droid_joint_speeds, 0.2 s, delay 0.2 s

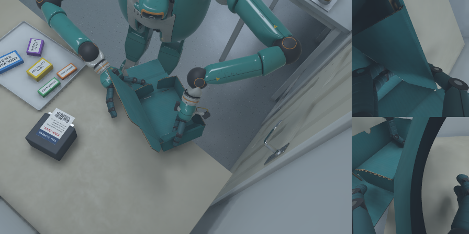R joints 44 37 -48 107 65 -32 73, 457 65 890, 31 87 -39, 94 -33 2, 126, tips 0 -90 135, 12 90 136, -12 90 136. L joints 82 76 -81 117 51 -61 -100, 541 274 925, 58 4 -81, 81 10 58, 53, tips 0 37 146, 12 -34 145, -12 -32 146. Torso joints 474. Base. Camera 992 248 1963, -45 0 -89, -34 93 17

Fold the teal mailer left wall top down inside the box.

[-0.07, 0.16, 0.05, 0.14, 0.10, 0.00, -0.03, 0.00, 0.000, 0.000, 0.000, 0.000, 0.000, 0.000, 0.000, 0.000, 0.000, 0.00, 0.00, 0.00, 0.00, 0.00, 0.00, 0.00, 0.61, 0.000, 0.000, 0.000, 0.000, 0.000, 0.000, 0.000, 0.000, 0.000, 0.000, 0.000, 0.000, 0.00]
